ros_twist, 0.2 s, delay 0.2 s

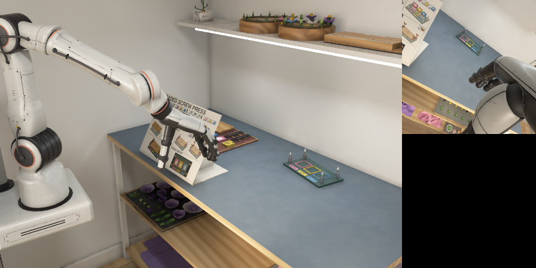R 447 -259 249, 0 0 -100, 100 0 0, 136, tips 21 -15 175, 30 148 177, 6 149 178, -18 150 173, -40 147 146. Base. Camera -87 -1243 799, 48 79 -38, 85 -52 -1

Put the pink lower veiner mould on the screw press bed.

twist: {linear: {x: 0.000, y: 0.000, z: 0.000}, angular: {x: 0.00, y: 0.00, z: 0.00}}
gripper: {position: 0.119}
thumb: {thumb_x: 0.000, thumb_y: 0.000, thumb_z: 0.000}
index: {index_x: -0.026, index_y: 0.000, index_z: 0.000}
middle: {middle_x: 0.005, middle_y: -0.307, middle_z: -0.105}
ring: {ring_x: 0.005, ring_y: -0.295, ring_z: -0.045}
little: {little_x: 0.010, little_y: -0.155, little_z: 0.045}
cmd_vel: {linear: {x: 0.000, y: 0.000}, angular: {z: 0.00}}
